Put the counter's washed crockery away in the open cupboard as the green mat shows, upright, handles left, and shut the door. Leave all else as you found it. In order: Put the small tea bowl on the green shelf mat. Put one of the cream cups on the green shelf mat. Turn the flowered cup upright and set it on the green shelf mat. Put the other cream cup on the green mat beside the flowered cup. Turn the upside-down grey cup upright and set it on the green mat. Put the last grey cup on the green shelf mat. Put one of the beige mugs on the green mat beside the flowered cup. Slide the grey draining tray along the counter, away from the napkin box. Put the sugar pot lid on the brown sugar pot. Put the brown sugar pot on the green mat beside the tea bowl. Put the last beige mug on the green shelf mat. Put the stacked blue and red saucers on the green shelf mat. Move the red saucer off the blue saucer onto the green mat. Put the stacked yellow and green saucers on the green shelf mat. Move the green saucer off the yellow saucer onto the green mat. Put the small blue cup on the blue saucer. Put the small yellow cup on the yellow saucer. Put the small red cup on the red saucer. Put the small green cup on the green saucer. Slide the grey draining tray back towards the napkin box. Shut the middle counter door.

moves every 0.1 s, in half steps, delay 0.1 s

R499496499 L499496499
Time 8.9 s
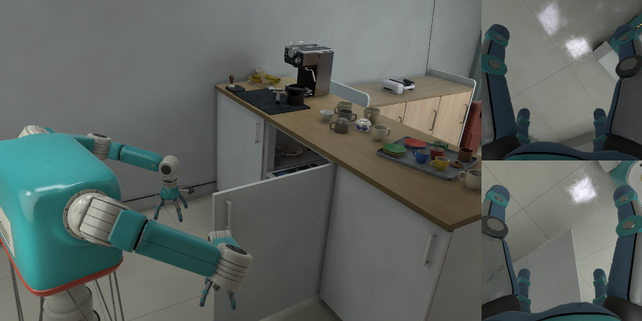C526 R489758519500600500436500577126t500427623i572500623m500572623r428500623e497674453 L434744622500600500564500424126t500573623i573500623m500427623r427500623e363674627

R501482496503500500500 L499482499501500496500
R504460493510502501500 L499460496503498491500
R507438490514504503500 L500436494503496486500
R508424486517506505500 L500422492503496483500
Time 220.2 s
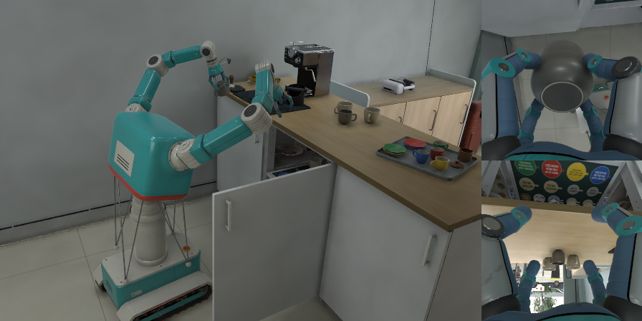C526 R548656708539587530508464593085t500450623i549500623m500549623r450500623e518640626 L477658806534593517589475462060t500538623i537500623m500464623r463500623e393635806

R475474520513500524500 L512476470467508485500i479502494r521502494
R471470522516500529500 L518474462462510482500i479502494r521502494
R458456523519498532500 L512464453456510477500i479502494r521502494
R454454530522498535500 L508462452450510474500i479502494r521502494
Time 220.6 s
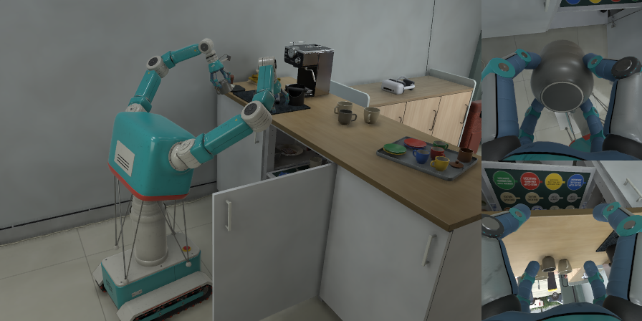C526 R543650712522589539516457589087t500449623i551500623m500550623r449500623e518639629 L481653798545589491582455465060t500538623i537500623m500464623r463500623e393637808

R454456539522498538500 L509464456447510474500i479502494r521502494
R455456540522498538500 L511464455447512474500i479502494r521502494
R454454539522496538500e499496524 L510462452447510471500i479502494r521502494e485532524
R454454536523496539500 L510464452447510471500i479502494r521502494e486532523
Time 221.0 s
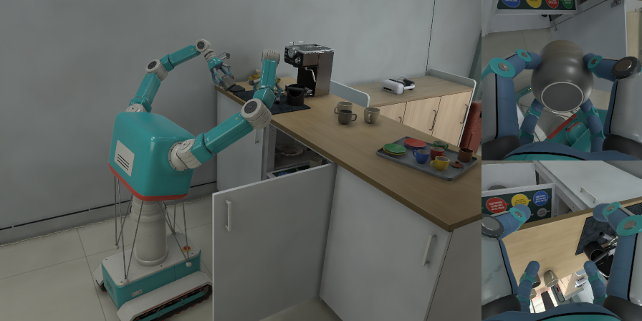C526 R531640722494583555529449581088t500449623i551500623m500550623r449500623e518638636 L485644786559564452567427484060t500538623i537500623m500464623r463500623e390645815

R452454535523498539500 L512464453449510473500i479502494r521502494
R457456533520498539500 L515466450449510473500i479502494r521502494
R455456535519498538500 L513466449449510473500i479502494r521502494
R452456535520496539500 L513466449449512470500i479502494r521502494
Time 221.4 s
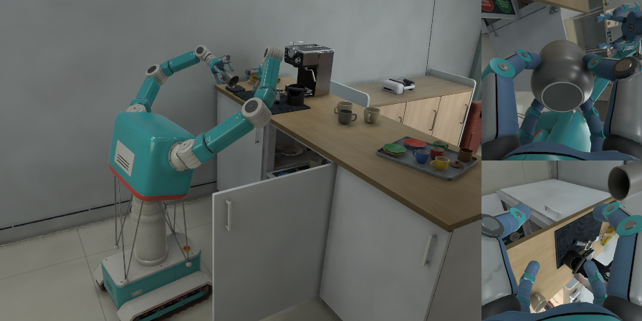C526 R523631729473571566541447574088t500449623i551500623m500550623r449500623e519639639 L488637776564533431552415508060t500538623i537500623m500464623r463500623e389651818

R454456536520496539500 L515466447449512470500i479502494r521502494
R458458535519496538500 L516466449450510471500i479502494r521502494
R459460530518496536500e515526525 L512468453454508472500i479502494r521502494
R462464525516496532500e517532525 L512472459459506477500i479502494r521502494
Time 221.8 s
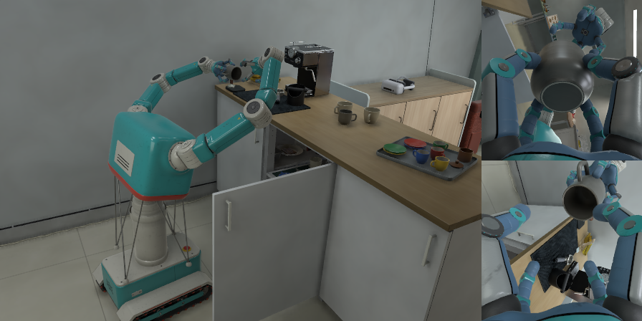C526 R512622737454550573554451568088t500449623i551500623m500550623r449500623e520641644 L491629765561492421535414537060t500538623i537500623m500464623r463500623e393663822

R471472522512498525500e515530525 L511478466466504481500i479502494r521502494
R475476517510498518500e510526518 L505480474476504485500i479502494r521502494
R485486507507498510500 L500488486487502490500i479502494r521502494
L500494494i479502494r521502494
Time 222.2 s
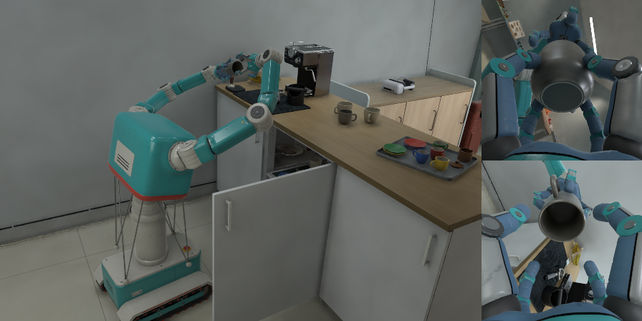C526 R507617741445535576561455565088t500449623i551500623m500550623r449500623e523647649 L493625759556467424526420554060t500537623i537500623m500464623r463500623e402676822

R499498499500500500500 Li479502494r521502494
Li479502494r521502494
Li479502494r521502494
Li479502494r521502494
Li479502494r521502494
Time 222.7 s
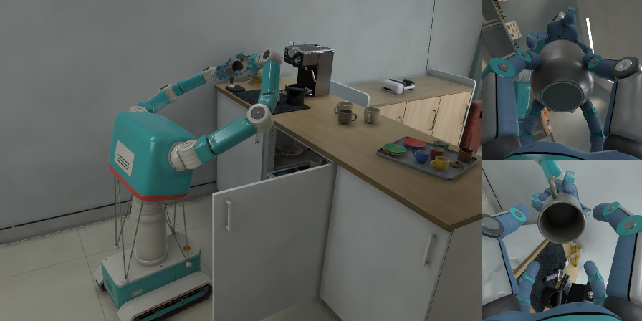C526 R507617741444534576561455565088t500449623i551500623m500550623r449500623e524648649 L493625759556466424526420555060t500537623i537500623m500464623r463500623e403678822

L497498497i479502494r521502494
Li479502494r521502494
Li479502494r521502494
Li479502494r521502494
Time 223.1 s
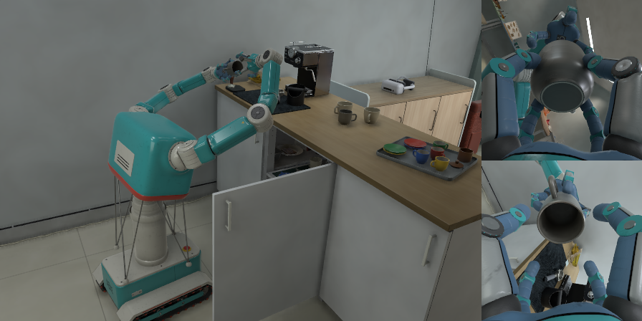C526 R507617741444534576561455565088t500449623i551500623m500550623r449500623e524648649 L493625759556466424526420555060t500537623i537500623m500464623r463500623e403678822

Li479502494r521502494
R493498504 Li479502494r521502494
R486502512 Li479502494r521502494
R481508520e503512520 Li479502494r521502494
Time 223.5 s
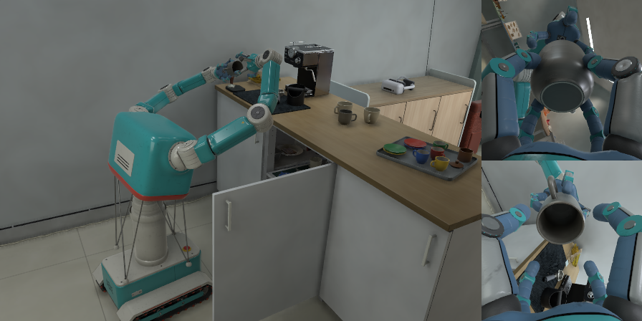C526 R506617742444534576561455565088t500449623i551500623m500550623r449500623e523648650 L493625759556466424526420555060t500537623i537500623m500464623r463500623e403678822

R478510526e503516525 Li479502494r521502494
R476512530e500510523 Li479502494r521502494
R475510529501498499500 Li479502494r521502494
R476510527 Li479502494r521502494
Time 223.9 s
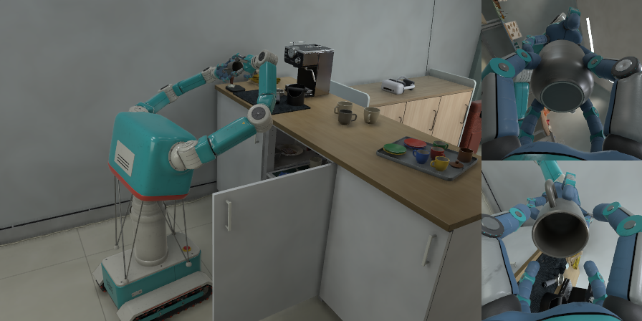C526 R501620748444534576561455565088t500449623i551500623m500550623r449500623e524650654 L493625759556466424526420555060t500537623i537500623m500464623r463500623e403678822

R479510527 Li479502494r521502494
R478510526 Li479502494r521502494
R478508523 Li479502494r521502494
R482508519 Li479502494r521502494
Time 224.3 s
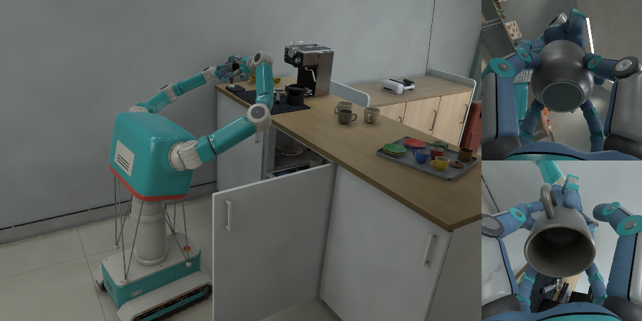C526 R497622754444534575560455566088t500449623i551500623m500550623r449500623e523651658 L493625759556466424526420555060t500537623i537500623m500464623r463500623e403678822

R488506516 Li479502494r521502494
R490502510 Li479502494r521502494
Li479502494r521502494
Li479503494r521502494
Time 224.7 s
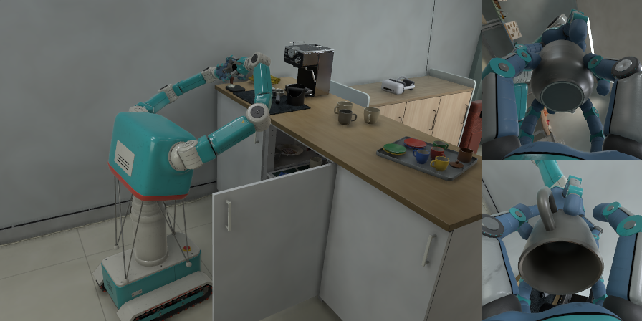C526 R495624757444534575560455566088t500449623i551500623m500550623r449500623e522651661 L493625759556466424526420555060t500537623i537500623m500464623r463500623e403678822

Li479503494r521503494
Li479503494r521503494
Li479503494r521503494
Li479503494r521503494
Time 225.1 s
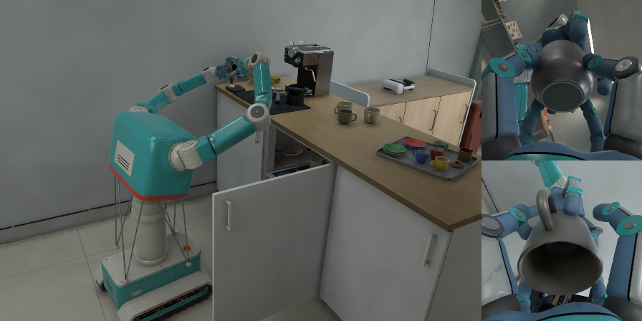C526 R495624757444534575560455566088t500449623i551500623m500550623r449500623e522651661 L493625759556466424526420555060t500537623i537500623m500464623r463500623e403678822

Li479503494r521503494
R497496497 Li479503494r521503494
Li479503494r521503494
R499496499 Li479503494r521503494
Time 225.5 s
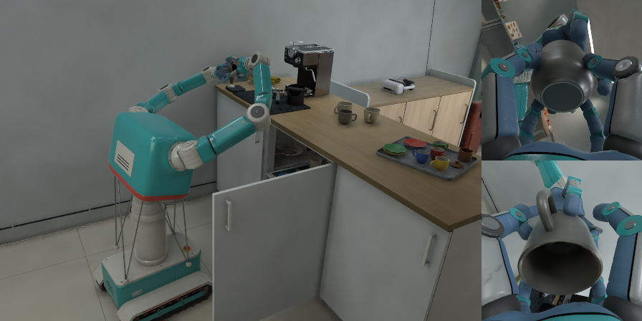C526 R494624757444534575560455566088t500449623i551500623m500550623r449500623e522651660 L493625759556466424526420555060t500537623i537500623m500464623r463500623e403678822

Li479503494r521503494
Rt500506500i495500500m500496500r505500500 Li479503494r521503494
Li479503494r521503494
Rm500495500r505500500 Li479503494r521503494
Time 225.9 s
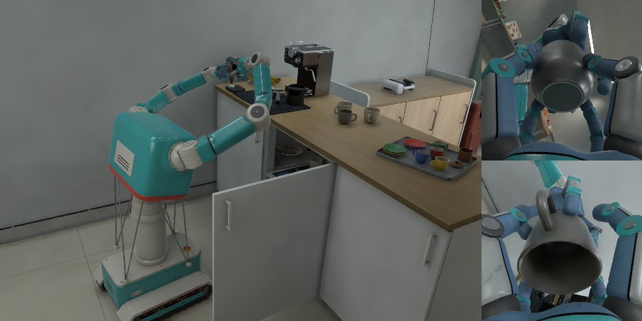C526 R495624757444534575560455566084t500452623i549500623m500549623r451500623e522651661 L493625759556466424526420555060t500537623i537500623m500464623r463500623e403678822

Rt500504500i495500500m500495500r505500500 Li479503494r521503494
Rt500504500i495500500m500495500r505500500 Li479503494m499520494r521503494
Rt500505500i495500500m500495500r505500500 Li479503494m499520494r521503494
Rt500505500i495500500m500495500r505500500 Li479503494m499520494r521503494
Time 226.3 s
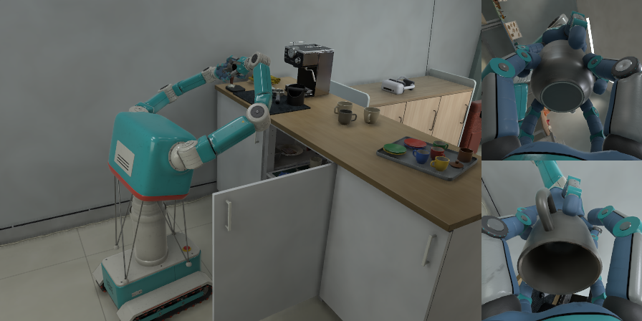C526 R495624757444534575560455566073t500457623i543500623m500544623r457500623e522651661 L493625759556466424526420555060t500537623i537500623m500464623r463500623e403678822

Rt500505500i495500500m500495500r505500500 Li479503494m499520494r521503494
Rt500502500i495500500m500495500r505500500 Li479503494m499520494r521503494
Rt500499500i495500500m500495500r505500500 Li479503494m499520494r521503494
Ri495500500m500495500r500500499 Li479503494m499520494r521503494
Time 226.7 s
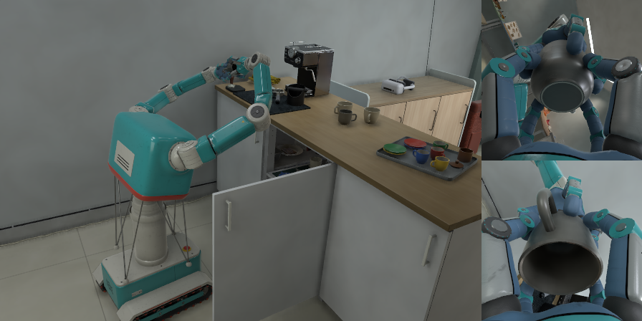C526 R495624757444534575560455566065t500461623i539500623m500539623r461500623e522651661 L493625759556466424526420555060t500538623i537500623m500464623r463500623e403678822

Rt500502500i498500500m500498500r502500500 Li479503494m499520494r521503494
Rt500508499i490500498m500490498r511500498 Li479503494m499520494r521503494
Rt500514497i482500495m500482495r519500496 Li479503494m499520494r521503494
Rt500516496i478500493m500478493r523500494 Li479503494m499520494r521503494
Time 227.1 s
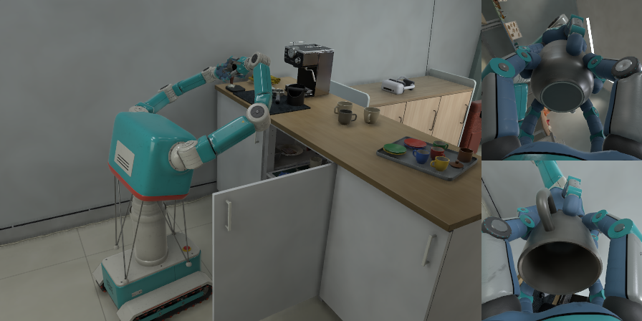C526 R495624757444534575560455566062t500461623i537500623m500537623r461500623e522651661 L493625759556466424526420555060t500538623i537500623m500464623r463500623e403678822

Li479503494m499520494r521503494
Li479503494m499520494r521503494
Rr521500494 Li479503494m499520494r521503494
Li479503494m499520494r521503494
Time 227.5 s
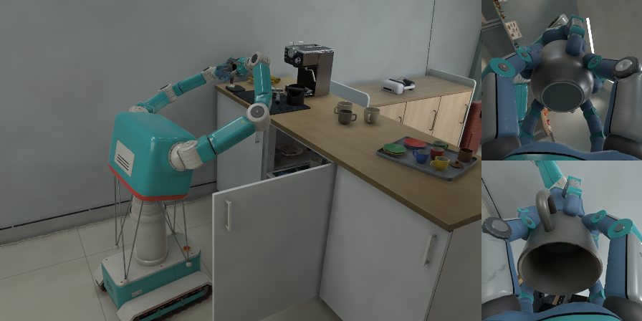C526 R495624757444534575560455566061t500462623i536500623m500536623r462500623e522651661 L493625759556466424526420555060t500538623i537500623m500464623r463500623e403678822

Lt500490498i485502497m500514497r515502497
Lt500497499i496501499m500504499r504501499
Lt500501500i501500500m500499500r499500500
Lt500502500i502500500m500498500r498500500
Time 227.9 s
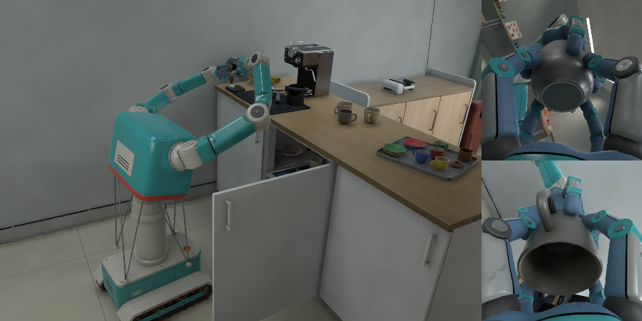C526 R495624757444534575560455566061t500462623i536500623m500536623r462500623e522651661 L493625759556466424526420555062t500538623i538500623m500463623r462500623e403678822

Lt500503500i503500500m500497500r497500500
Lt500504500i504500500m500495500r496500500
Lt500512500i513500500m500486500r487500500
Lt500520500i520500500m500479500r480500500
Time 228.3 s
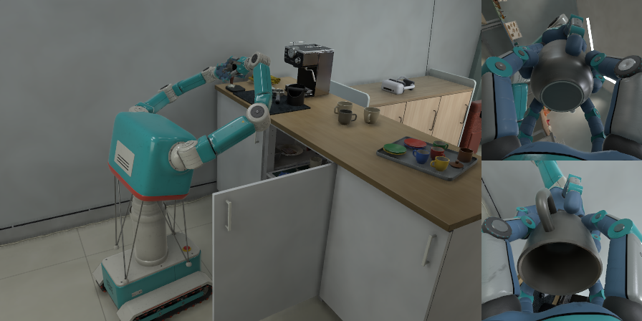C526 R495624757444534575560455566061t500462623i536500623m500536623r462500623e522651661 L493625759556466424526420555070t500542623i542500623m500459623r458500623e403678822

Lt500521500i523500500m500476500r477500500
Lt500516500
hold
hold
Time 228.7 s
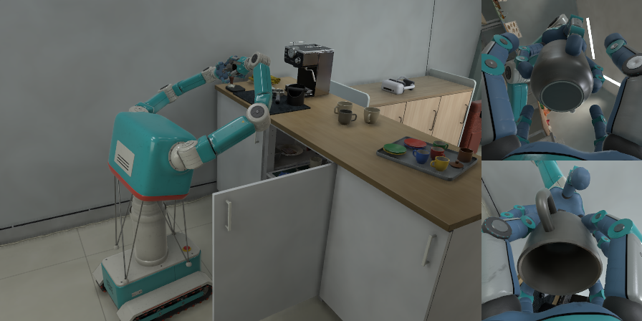C526 R495624757444534575560455566061t500462623i536500623m500536623r462500623e522651661 L493625759556466424526420555116t500565623i565500624m500435623r436500623e403678822

hold
Lr499500500
hold
hold
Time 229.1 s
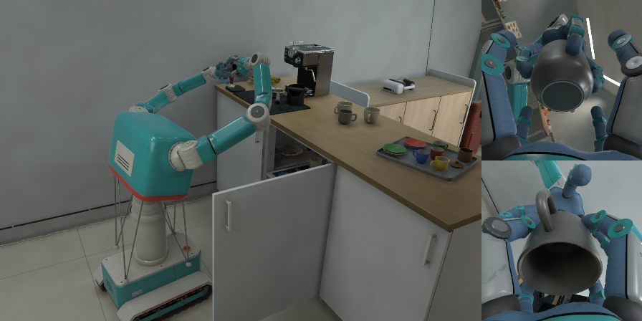C526 R495624757444534575560455566061t500462623i536500623m500536623r462500623e522651661 L493625759556466424526420555120t500567623i566500623m500434623r434500623e403678822

Ri480501494m501480494r521501494 L497498500
Ri480501494m501480494r521501493 L492502509
R499496496i480501494m501480494r521501493 L483506517
R503494491i480501494m501480494r521501494 L478508526
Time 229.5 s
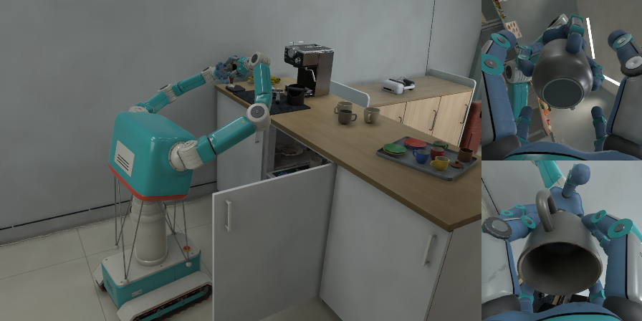C526 R495624757444534575560455566061t500462623i536500623m500536623r462500623e522651661 L492626760556466424526420555120t500567623i566500623m500434623r433500623e403678822

R510492484499500499500i480501494m501480494r521501494 L475508529504498501500
R518494476496502493500i480501494m501480494r521501494 L474506530510496504500
R526500467491504489500i480502494m501480494r521502494 L474498527516492507500
R540508455487506482500i480502494m501480494r521502494e499480466 L478492520523486508500
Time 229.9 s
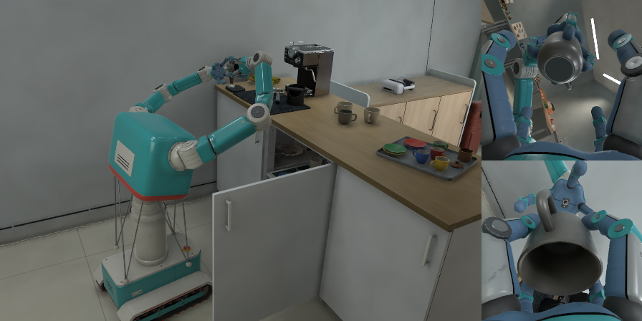C526 R498623753446538575559454566061t500462623i536500623m500536623r462500623e523651659 L487628767558470424526419552120t500567623i566500623m500434623r433500623e395679825

R553516445483508472500i480502494m501480494r521502494 L480486517528480511500
R560526438477508464500i480502494m501480494r521502494 L480482514533478512500
R568536435471512458500i480502494m501480494r521502494 L479482516536474512500
R572540434470514454500i480502494m501480494r521502494 L482482516534472511500
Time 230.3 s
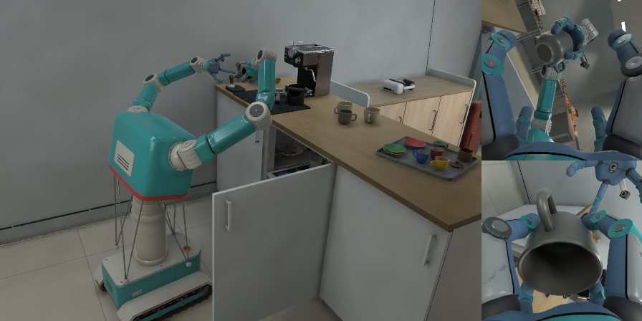C526 R510629742461559571553452570061t500462623i536500623m500536623r462500623e522646651 L483626771571492430526411537120t500567623i566500623m500434623r433500623e384665824

R570540434468512452500i480502494m501480494r521502494 L480480514533474509500
R571542432468512452500i480502494m501480494r521502494e492480462 L482480513533472509500
R571542432469514451500i480502494m501480494r521502494 L483482514533470507500
R572540431469514451500i480502494m501480494r521502494 L480480512534470505500
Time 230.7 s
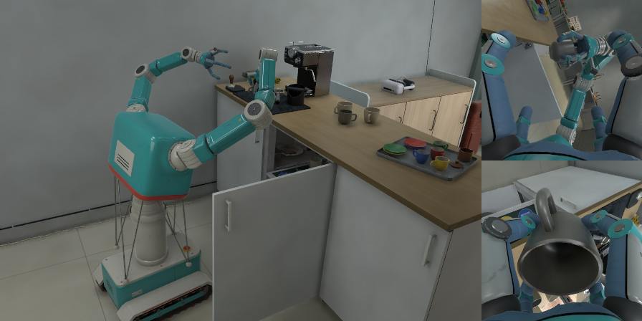C526 R527639727492582557543452576061t500462623i536500623m500536623r462500623e521642643 L480623775584512446526406520120t500567623i566500623m500434623r433500623e373651819

R571542435471514452500i480502494m501480494r521502494 L480482514531470505500
R563540441475512457500i480502494m501480494r521502494 L483482514531470502500
R554534447478510462500i480502494m501480494r521502494 L482482513533470501500e474466475
R546526455481510468500i480502494m501480494r521502494 L482482513533468501500
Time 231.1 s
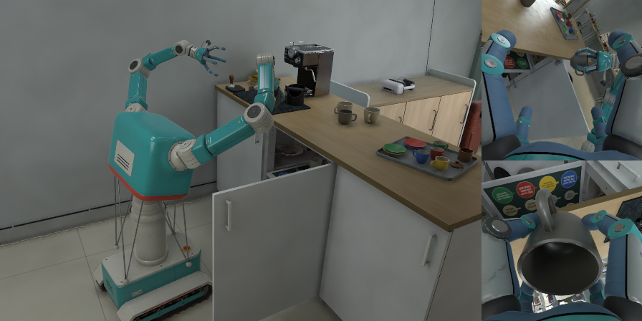C526 R542649713526588539535454582061t500462623i536500623m500536623r462500623e521643634 L477620779592524471526404503120t500567623i566500623m500434623r433500623e367643814

R533518468487508476500i480502494m501480494r521502494 L482482513531468499500
R517510483493504487500i480502494m501480494r521502494 L485484513528470497500e498492493
Ri480502494m501480494r521502494e497496494 L485484510527474495500e507500501
Ri480503494m501480494r521503494 L487488510523478497500e506498500
